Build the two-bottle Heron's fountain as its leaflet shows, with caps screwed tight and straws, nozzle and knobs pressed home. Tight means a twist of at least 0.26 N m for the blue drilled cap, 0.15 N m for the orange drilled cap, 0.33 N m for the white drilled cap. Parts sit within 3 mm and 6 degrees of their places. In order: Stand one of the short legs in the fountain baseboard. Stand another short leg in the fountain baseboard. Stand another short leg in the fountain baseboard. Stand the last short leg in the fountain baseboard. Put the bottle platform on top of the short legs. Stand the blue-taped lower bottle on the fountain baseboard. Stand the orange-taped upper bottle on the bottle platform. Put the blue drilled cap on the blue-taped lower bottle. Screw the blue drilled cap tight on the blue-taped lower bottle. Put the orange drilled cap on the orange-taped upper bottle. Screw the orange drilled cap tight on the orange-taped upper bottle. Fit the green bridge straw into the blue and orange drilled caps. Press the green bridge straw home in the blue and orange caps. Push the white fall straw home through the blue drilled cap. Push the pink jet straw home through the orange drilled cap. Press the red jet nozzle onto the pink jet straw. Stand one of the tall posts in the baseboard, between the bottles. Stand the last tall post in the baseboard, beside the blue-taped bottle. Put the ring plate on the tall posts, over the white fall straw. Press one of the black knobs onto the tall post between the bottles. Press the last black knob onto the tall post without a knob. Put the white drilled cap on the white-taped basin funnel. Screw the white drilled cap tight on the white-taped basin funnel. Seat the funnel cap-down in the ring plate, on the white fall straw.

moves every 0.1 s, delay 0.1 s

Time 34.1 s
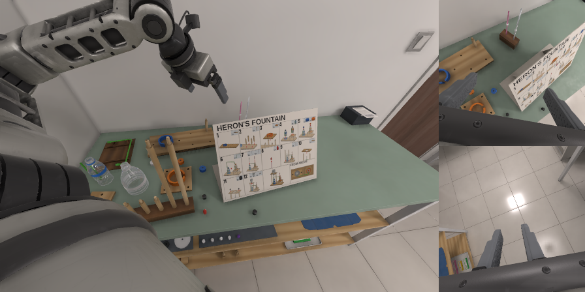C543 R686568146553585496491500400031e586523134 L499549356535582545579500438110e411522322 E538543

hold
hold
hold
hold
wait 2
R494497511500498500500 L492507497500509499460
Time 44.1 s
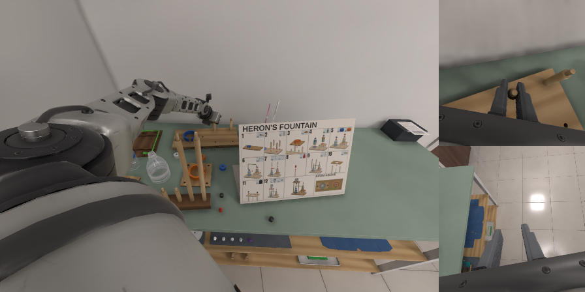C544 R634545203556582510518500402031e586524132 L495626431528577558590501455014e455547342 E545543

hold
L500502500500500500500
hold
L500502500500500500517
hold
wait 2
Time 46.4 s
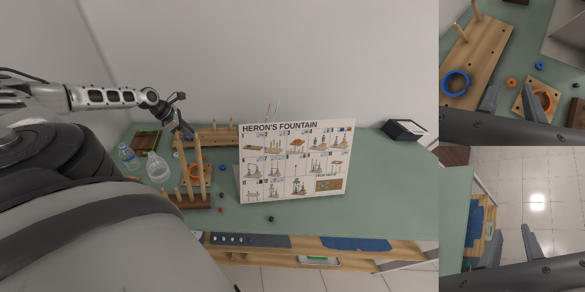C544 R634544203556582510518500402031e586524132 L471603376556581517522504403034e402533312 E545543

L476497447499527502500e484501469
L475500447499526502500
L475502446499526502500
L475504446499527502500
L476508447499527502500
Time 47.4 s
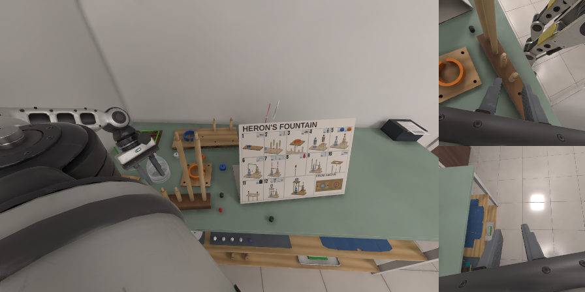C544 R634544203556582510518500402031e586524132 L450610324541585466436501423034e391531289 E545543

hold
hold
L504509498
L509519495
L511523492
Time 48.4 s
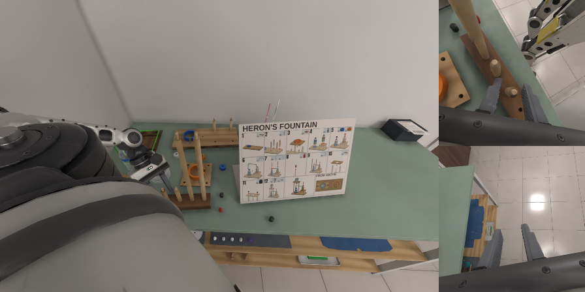C544 R634544203556582510518500402031e586524132 L456624318540585465433500426034e394533297 E545543

hold
hold
L499500500500500500466
hold
L500500500
hold
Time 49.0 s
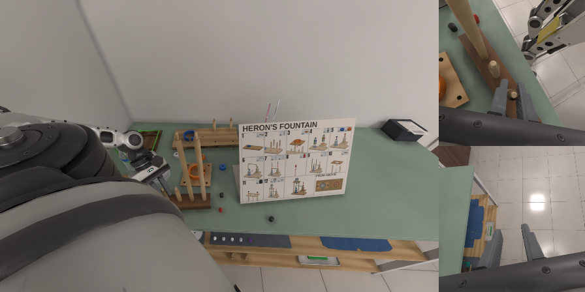C544 R634544203556582510518500402031e586524132 L456624318540585465433500426014e394533297 E545543

L501494501500499500500
L501482501500498500500
L508475510500492500500e496499488
L519475524500484500500e499503497
L528479536500479500500
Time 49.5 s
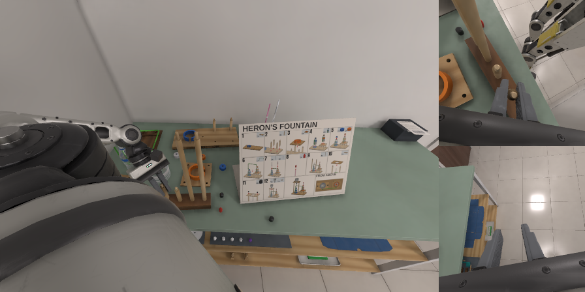C544 R634544203556582510518500402031e586524132 L457618319541585467438500422014e393532294 E545543

L532483543500478500500
L534487546500478500500
L534490546500478500500
L534493546500478500500
L534495546501479500500
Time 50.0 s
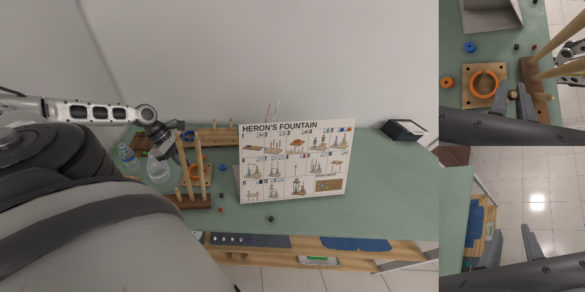C544 R634544203556582510518500402031e586524132 L474609342551585486474499403014e398533306 E545543

L534497547501479500500
L533499547501479500500
L533501547501479500500
L533503546500479500500
L532504547500478500500
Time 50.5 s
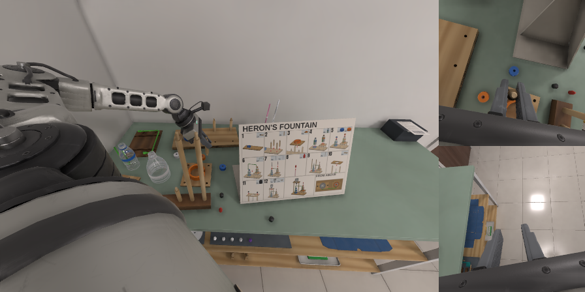C544 R634544203556582510518500402031e586524132 L493608368552585507513500401014e412533324 E545543

L531506547501478500500e539500529
L531508546501479500500e544499527
L531510546501479501500e548500524
L529514545501478501500e550504520
L527517542501478501500e554508517
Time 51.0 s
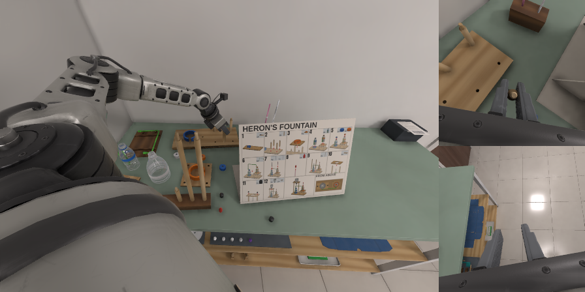C544 R634545203556582510518500402031e586524132 L511611393546585527551499414014e435533339 E545543

L521520534500481500500
L512523521501485500500
L503519510501490501500
L500509504
L499502501500499500500
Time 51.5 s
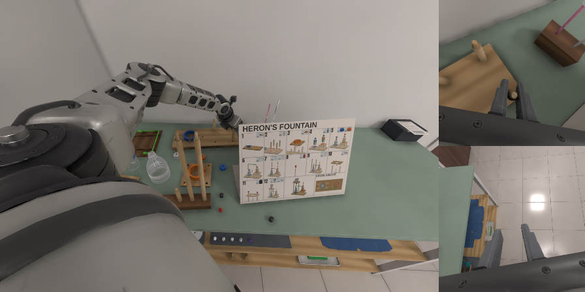C544 R634545203556582510518500402031e586524132 L521621408535585540575500434014e456539344 E545543

hold
hold
hold
L499502500
L499505500500500501500
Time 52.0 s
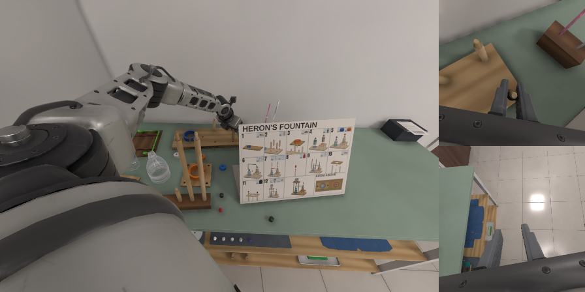C544 R634545203556582510518500402031e586524132 L521622408535585540576500435014e456539344 E545543

L500506500
L500506500
L500504499
L500502498
L500502500
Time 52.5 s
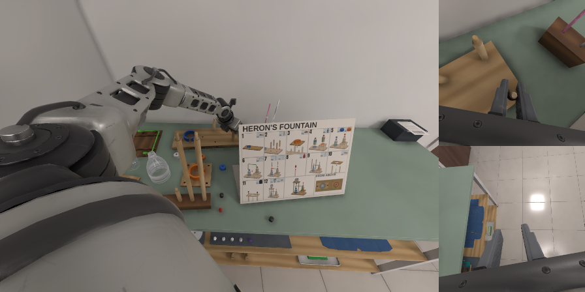C544 R634545203556582510518500402031e586524132 L521624408534585540576501435014e457540344 E545543

L500502502
L499502501
L498501500
L498502500
L499503500
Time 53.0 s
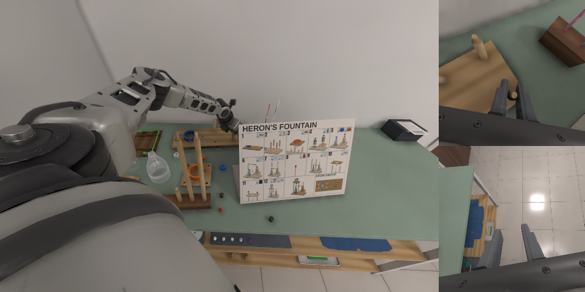C544 R634545203556582510518500402031e586524132 L521625409535585540576500435014e457541344 E545543

R500500500
hold
hold
L500505500
L500509500
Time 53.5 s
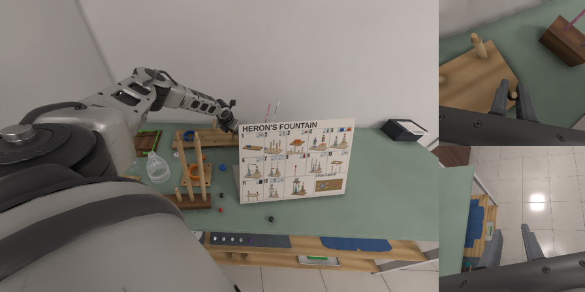C544 R634545203556582510518500402031e586524132 L521626409535585540576500435014e458541344 E545543

L500507500
hold
hold
hold
L499502500500500500518
hold
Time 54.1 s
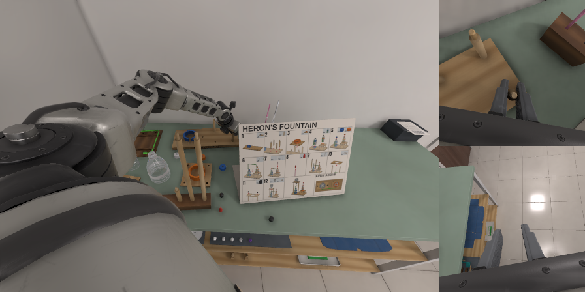C544 R634545203556582510518500402031e586524132 L521627409534585540576500435014e459542344 E545543

hold
hold
hold
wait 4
L501500500
hold
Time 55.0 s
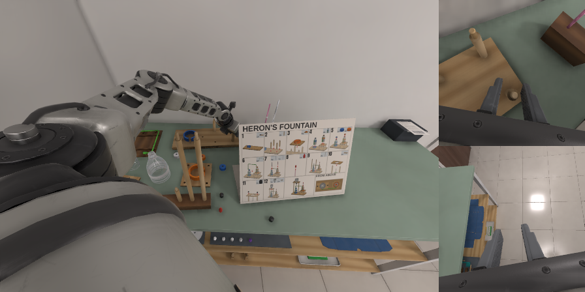C544 R634545203556582510518500402031e586524132 L520628409534585540576500435032e459543344 E545543

hold
hold
L494487494500500500503
L488473486500501500500e473476500
L482468476500507501500e461474496
L477470468499514502500e453480491
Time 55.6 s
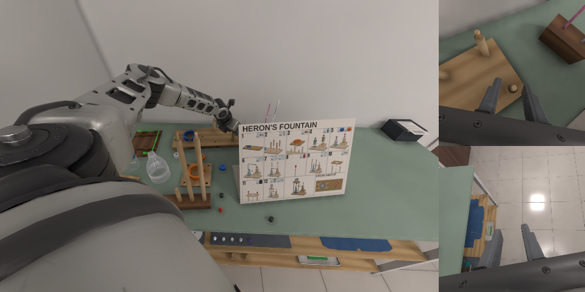C544 R634545203556582510518500402031e586524132 L518622406535585540575500434035e453537343 E545543

L472478462499518502500
L469486457499520502500
L468490454499521502500
L468491453499521503500
L468492454499521503500
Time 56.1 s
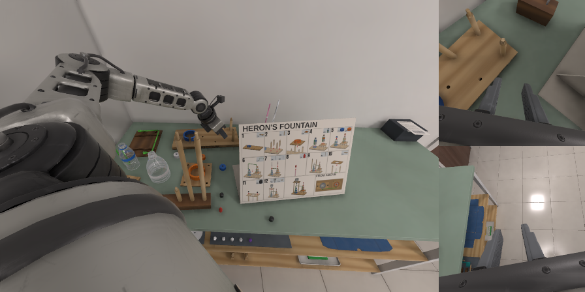C544 R634544203556582510518500402031e586524132 L503611385542586527551502414035e426532334 E545543

L467494454499521502500
L467494453499521502500
L467495453498521502500
L467495453498521502500e471509460
L467495453499521502500
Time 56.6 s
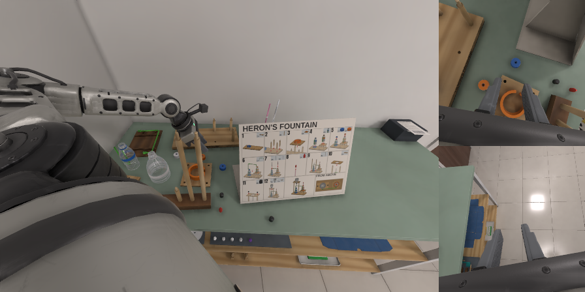C544 R634544203556582510518500402031e586524132 L485607360546589509514503401035e405534316 E545543

L467496452499521502500
L466498452499521503500
L467499452499522503500e484499459
L469502454499522503500e488498463
L479510463499519502500e494497478
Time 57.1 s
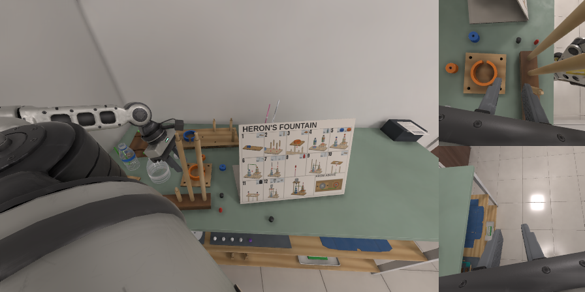C544 R634545203556582510518500402031e586524132 L467605334541591491475502403035e393536293 E545543

L490516474498515502500e498496495
L497512486499509501500e500498501
hold
hold
hold
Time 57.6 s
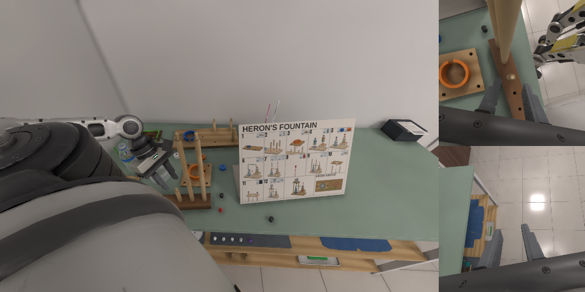C544 R634545203556582510518500402031e586524132 L462610322536591482454501411035e391535287 E545543

L502510499
L506521497499500500500
L508525496
L509525496
L508521496
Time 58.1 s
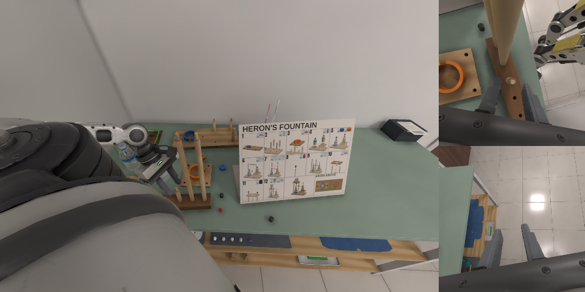C544 R634545203556582510518500402031e586524132 L464618321536591481454499411035e392536292 E545543

L506515497e507496518
L503508498
hold
hold
hold
